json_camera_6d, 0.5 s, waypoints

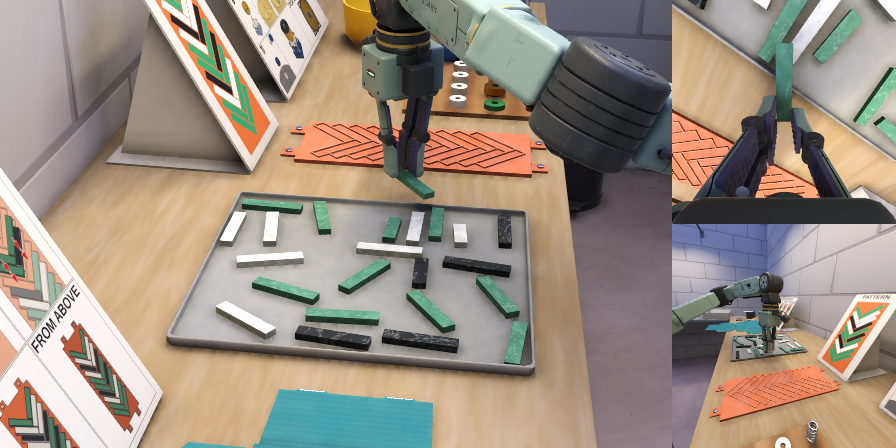R 80 -79 1295, 1 88 48, -89 23 -39, 14. Base. Camera 586, 1 -89 -46
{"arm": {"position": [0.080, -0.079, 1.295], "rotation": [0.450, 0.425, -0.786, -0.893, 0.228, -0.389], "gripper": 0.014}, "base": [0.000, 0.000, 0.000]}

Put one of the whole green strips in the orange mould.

{"arm": {"position": [0.140, -0.106, 1.349], "rotation": [0.986, 0.107, -0.128, -0.165, 0.523, -0.836], "gripper": 0.000}, "base": [0.000, 0.000, 0.000]}
